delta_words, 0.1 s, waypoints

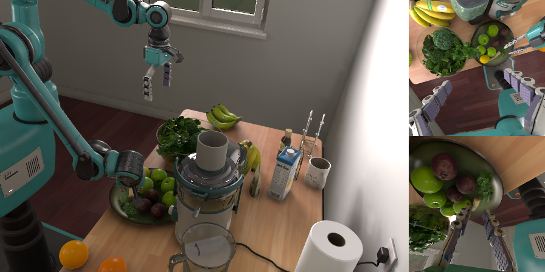R -175 773 834, -11 82 55, -98 1 -21, 32. L -112 504 1019, 0 100 0, -36 0 -93, 116. Camera 878, 5 55 84, 100 -9 0

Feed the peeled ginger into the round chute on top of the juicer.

R down 17 away 6 tipaway 0 close 1 L right 0 tipaway 0
